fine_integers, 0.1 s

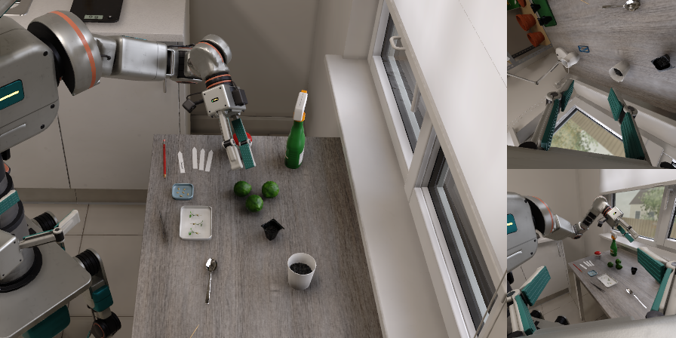R 445 -49 388, -25 97 -7, 95 26 15, 144. L 551 398 296, 71 -29 -64, -17 81 -56, 64. Camera 1327 -487 1330, -48 57 -67, 73 68 6
44474,-4934,38822,-9666,-14766,-11035,14389,55094,39756,29562,-4992,22945,-6236,6357

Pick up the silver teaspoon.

44482,-4963,38817,-9665,-14763,-11035,14400,57931,34592,22811,-9695,23190,-6140,4952
